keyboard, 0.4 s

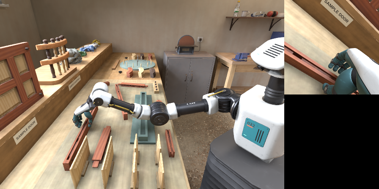R -306 530 699, 0 100 0, -100 0 -1, 39, tips 15 20 124, 21 74 125, 4 74 125, -12 74 122, -28 76 110. Base. Camera 598, 0 44 90, 100 -1 0

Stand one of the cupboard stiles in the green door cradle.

> d1 f20 x6 thumb 1 -1 0 index 0 2 0 middle 0 3 0
